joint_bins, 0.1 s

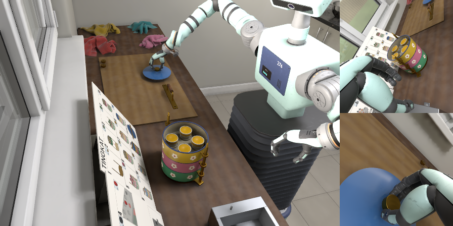R joints 65 103 -90 107 60 -31 74, 457 -505 57, 0 0 -100, 97 -26 0, 23, tips 13 20 104, 18 56 105, 3 56 105. L joints -6 69 54 123 147 -114 19, 316 398 275, 6 -6 -100, -70 71 -8, 38, tips 13 -14 104, 18 -65 105, 4 -65 105. Torso joints 222. Base. Camera 781 778 796, -24 -74 -62, -96 27 5

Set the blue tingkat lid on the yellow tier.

134 134 132 133 146 121 114 26 128 129 128 128 128 128 128 128 128 128 128 128 128 128 128 128 119 128 128 128 128 128 128 128 128 128 128 128 128 128
